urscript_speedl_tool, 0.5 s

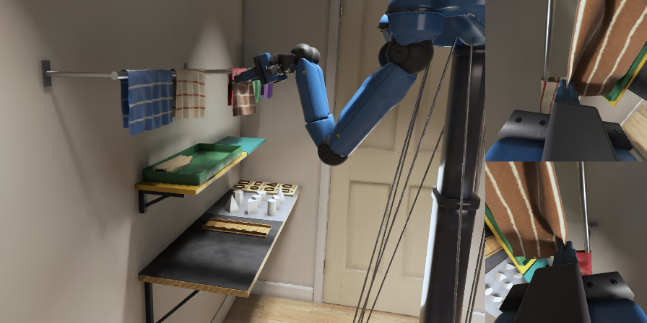R 39 47 1661, -91 34 25, -33 -94 9, 3. L -12 47 1478, -90 35 25, 33 94 -9, 3. Base. Camera 1468, 0 22 98, 100 -2 0

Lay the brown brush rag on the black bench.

speedl(in_tool([0.014, -0.069, -0.007, 0.01, 0.00, -0.01]), a=5) # right
rq_move(239) # right
speedl(in_tool([-0.013, 0.068, -0.004, -0.02, 0.00, 0.00]), a=5) # left
rq_move(255) # left
set_base([0.000, 0.000, 0.000])
